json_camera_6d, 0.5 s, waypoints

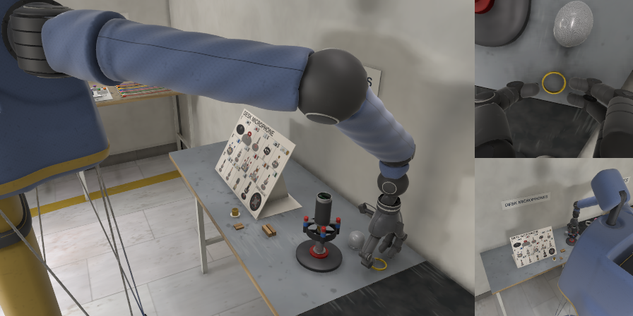R 417 297 1099, 4 89 46, 81 -29 51, 47, tips 0 -36 158, 15 34 160, -15 34 160. Base. Camera 797, -3 -89 -45
{"arm": {"position": [0.417, 0.297, 1.099], "rotation": [-0.587, -0.352, 0.730, 0.809, -0.294, 0.509], "gripper": 0.047, "thumb": [0.000, -0.036, 0.158], "index": [0.015, 0.034, 0.160], "middle": [-0.015, 0.034, 0.160]}, "base": [0.000, 0.000, 0.000]}

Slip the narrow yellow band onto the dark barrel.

{"arm": {"position": [0.418, 0.321, 1.111], "rotation": [-0.587, -0.351, 0.730, 0.809, -0.295, 0.509], "gripper": 0.047, "thumb": [0.000, -0.036, 0.159], "index": [0.015, 0.035, 0.160], "middle": [-0.015, 0.035, 0.160]}, "base": [0.000, 0.000, 0.000]}
